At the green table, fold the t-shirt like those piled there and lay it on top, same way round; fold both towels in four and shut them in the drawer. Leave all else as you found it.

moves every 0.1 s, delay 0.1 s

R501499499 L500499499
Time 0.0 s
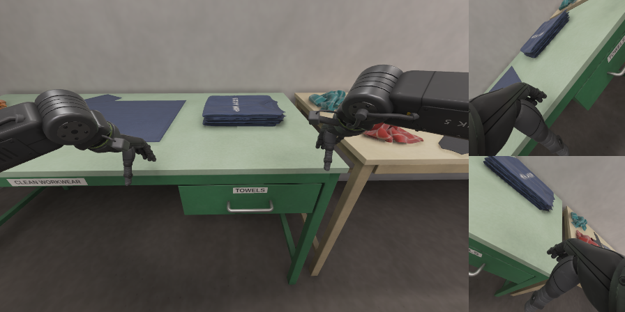C534 R557564348500600500520500598080t513490603i518589604m503590605r489590602l476588586e602519267 L440572344500600500480500402081t513510603i518411604m503410605r489410602l476412586e380544271 E512533

E510499
E535498
E568496
R500500499 E597495
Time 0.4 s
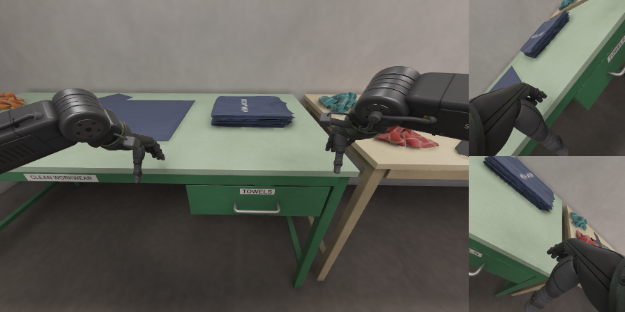C533 R566564344500600500528500596080t513490603i518589604m503590605r489590602l476588586e605519260 L449572348500600500472500404081t513510603i518411604m503410605r489410602l476412586e384544280 E516533

E611494
E606495
E582496
hold
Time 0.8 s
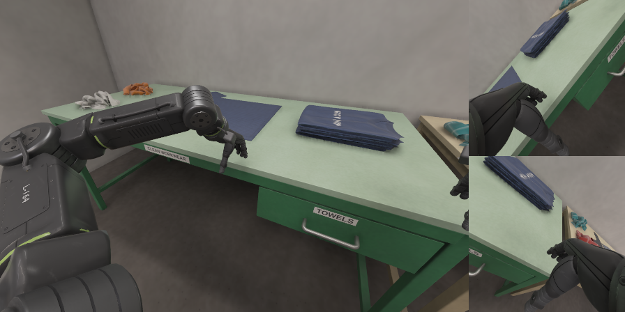C532 R610565304500600500566500575080t513490603i518589604m503590605r489590602l476588586e608520212 L506573359500600500434500425081t513510603i518411604m503410605r489410602l476412586e418544325 E542532

hold
hold
hold
hold
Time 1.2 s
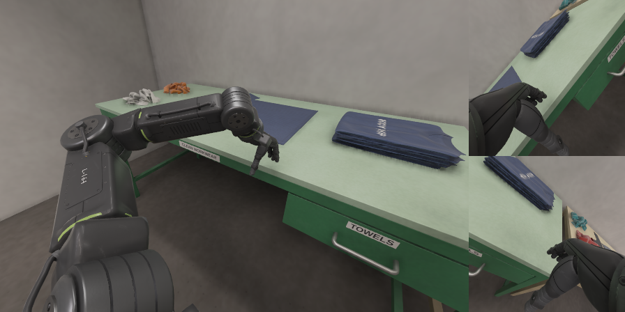C532 R618565291500600500575500567080t513490603i518589604m503590605r489590602l476588586e606520199 L522573357500600500425500433081t513510603i518411604m503410605r489410602l476412586e430544334 E549532

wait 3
R500497499 L500497499
R500493499e500495500 L500493499e501493500
R500489499e500490500 L500489498e501488500
R499484498e500485500 L500484498e501484500
R499481498e501481501 L500480498e501480500
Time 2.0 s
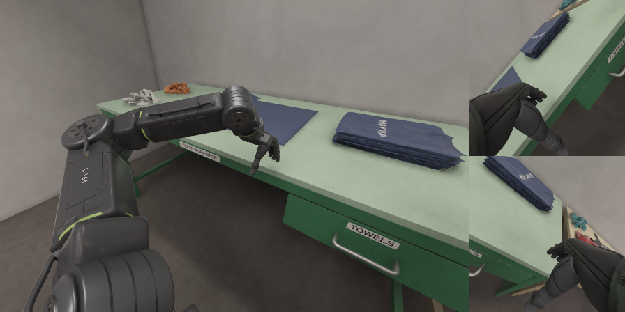C532 R618564291500600500575500567080t513490603i518589604m503590605r489590602l476588586e606520199 L522573357500600500425500433081t513510603i518411604m503410605r489410602l476412586e430544334 E549532

R500476499e501477501 L500476499e501476501
R500472499e501473501 L500472499e501472500
R500469499e500471501 L500469499e501470500
R500465499e499470501 L500465499e501468500
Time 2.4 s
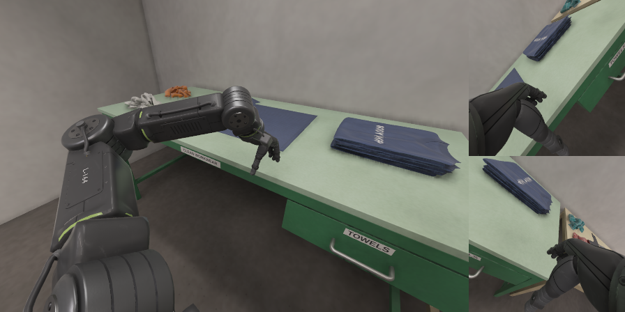C532 R618565291500600500575500567080t513490603i518589604m503590605r489590602l476588586e606520199 L522573357500600500425500433081t513510603i518411604m503410605r489410602l476412586e430544334 E549532

R500465499e499470501 L499465499e501469500
R500468499e500471501 L499467499e501470500
R500469498e500471500 L500468499e501470500
R500472498e500472500 L500471499e501471500
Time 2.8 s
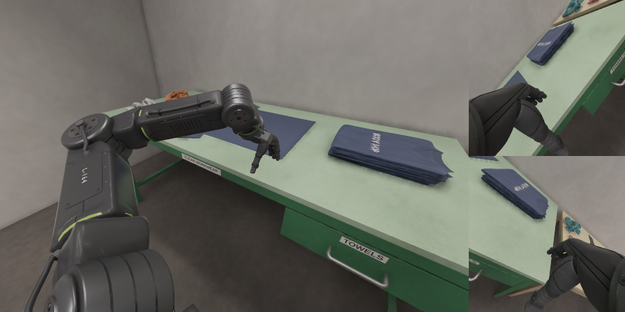C532 R618563291500600500575500567080t513490603i518589604m503590605r489590602l476588586e606519199 L522571357500600500425500433081t513510603i518411604m503410605r489410602l476412586e430544334 E549532

R500471498e500472500 L500471499e501471500
R499471499e500472501 L500471498e501471500
R499471499e500472501 L500471498e501471500
R499473499e500473501 L500472498e501472500
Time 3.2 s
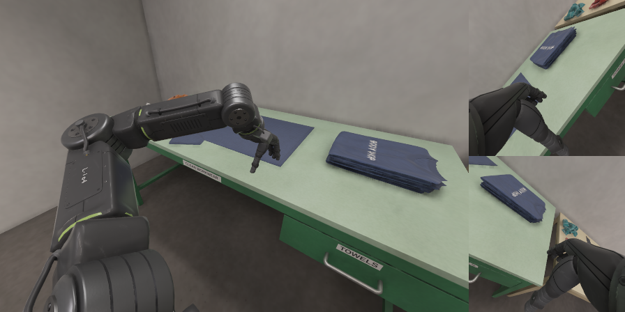C532 R618563291500600500575500567080t513490603i518589604m503590605r489590602l476588586e605519199 L522571357500600500425500433081t513510603i518411604m503410605r489410602l476412586e431544334 E549532

R500473499e501474501 L500473499e501473500
R500472499e501473501 L500471499e501472500
R500471499e501472501 L499471499e500471500
R500470498e500471501 L499470499e500469500
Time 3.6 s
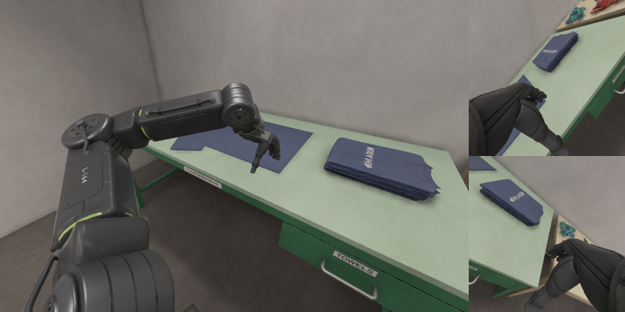C532 R618563291500600500575500567080t513490603i518589604m503590605r489590602l476588586e605519199 L522571357500600500425500433081t513510603i518411604m503410605r489410602l476412586e431544334 E549532

R500470498e500471500 L499470499e501470500
R500471498e500472501 L500470499e501470500
R500471499e500472501 L500471498e501471500
R500472499e500473501 L500472498e501471500
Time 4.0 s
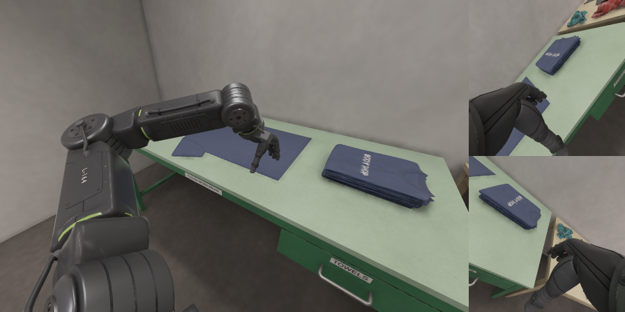C532 R618563291500600500575500567080t513490603i518589604m503590605r489590602l476588586e606519199 L522571357500600500425500433081t513510603i518411604m503410605r489410602l476412586e430544334 E549532

R499472499e500473501 L500472498e501472500
R499474498e501474501 L500473499e501473500
R499472498e500473501 L500472499e501472501
R500472498e500473501 L500471499e501472500
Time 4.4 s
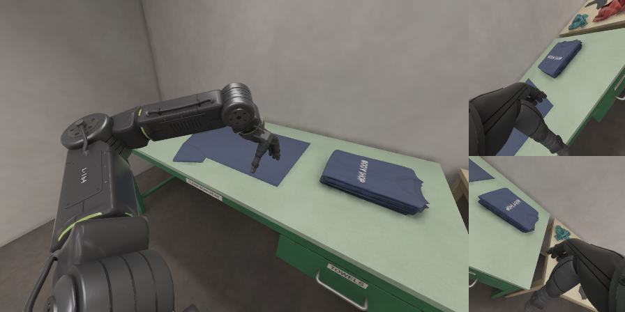C532 R618563291500600500575500567080t513490603i518589604m503590605r489590602l476588586e605519199 L522571357500600500425500433081t513510603i518411604m503410605r489410602l476412586e430544334 E549532

R500473499e500474501 L500473499e501472500
R500474499e501475501 L499473498e501473500
R500472499e501474501 L499472498e501472500
R500472498e501473501 L499472498e501472500
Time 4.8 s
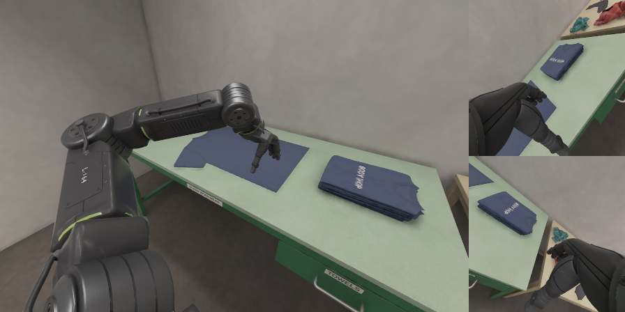C532 R618563291500600500575500567080t513490603i518589604m503590605r489590602l476588586e605519199 L522571357500600500425500433081t513510603i518411604m503410605r489410602l476412586e431544334 E549532

R500471498e500472501 L500471499e501471500
R499472498e500473501 L500472499e501471500
R499472499e500473501 L500471499e501472500
R500473499e500473501 L500473498e501472500
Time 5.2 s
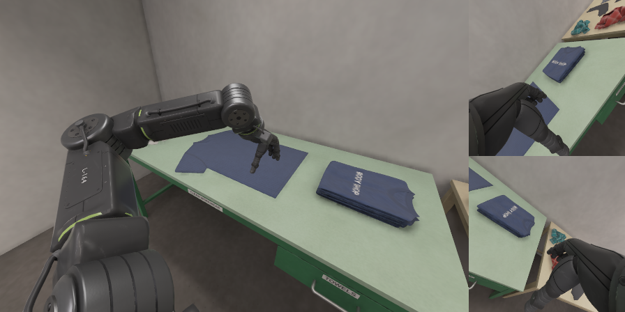C532 R618563291500600500575500567080t513490603i518589604m503590605r489590602l476588586e605519199 L522571357500600500425500433081t513510603i518411604m503410605r489410602l476412586e430544334 E549532

R500473499e500473501 L500473498e501472501
R500472498e500473501 L500472498e501472500
R500472498e500474501 L500472498e501472500
R500473498e501475501 L499473499e501473500
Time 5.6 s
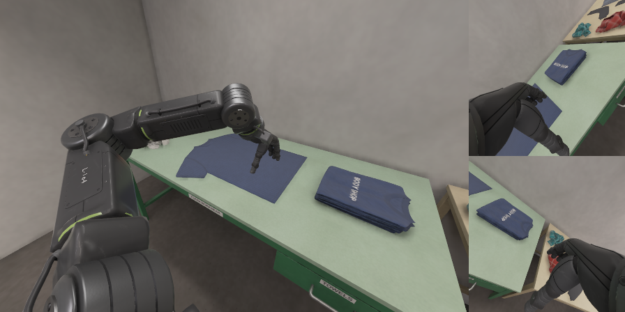C532 R618563291500600500575500567080t513490603i518589604m503590605r489590602l476588586e605519199 L522571357500600500425500433081t513510603i518411604m503410605r489410602l476412586e430544334 E549532

R500473498e501474501 L499472499e501472500
R499472498e501472501 L499471499e501471501
R499470498e500471501 L500470498e501470501
R499471498e500471501 L500471498e501470501
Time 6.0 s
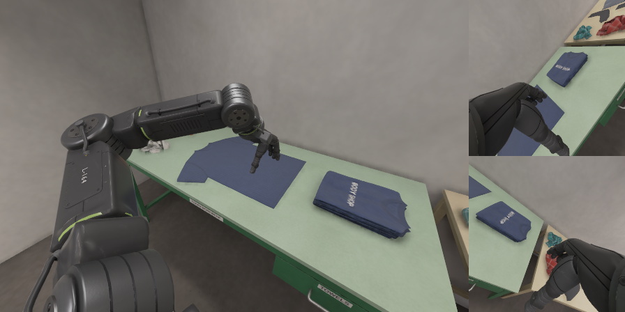C532 R618563291500600500575500567080t513490603i518589604m503590605r489590602l476588586e605519199 L522571357500600500425500433081t513510603i518411604m503410605r489410602l476412586e430544334 E549532

R500473498e501472501 L500473498e501471500
R500477499e501473501 L500476498e500472500
R500481499e501478502 L500481498e500477500
R500486499e501484501 L500486499e500483500
